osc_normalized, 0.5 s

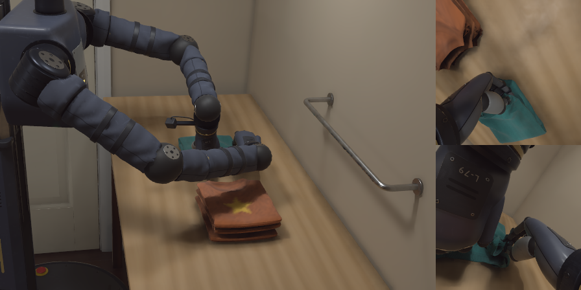R 557 87 45, -11 56 -82, -2 82 57, 0, tips 15 38 124, 21 53 126, 4 52 127, -12 47 122, -28 49 109. L 437 70 40, -16 79 -60, -24 55 80, 0, tips 11 -50 120, 21 -57 126, 0 -59 127, -13 -51 122, -28 -51 109. Camera 378 -1441 864, 7 89 -46, 100 -4 7

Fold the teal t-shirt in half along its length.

[0.004, -0.003, -0.002, 0.000, 0.000, 0.000, 0.29, -0.045, -0.376, 0.166, 0.009, 0.295, 0.088, -0.002, 0.216, 0.049, -0.005, 0.157, 0.005, -0.001, 0.150, -0.001, 0.002, -0.009, 0.016, -0.062, -0.011, -0.003, 0.27, -0.033, 0.381, 0.149, 0.008, -0.250, 0.070, -0.003, -0.193, 0.036, -0.004, -0.124, 0.002, -0.001, -0.142, 0.001]
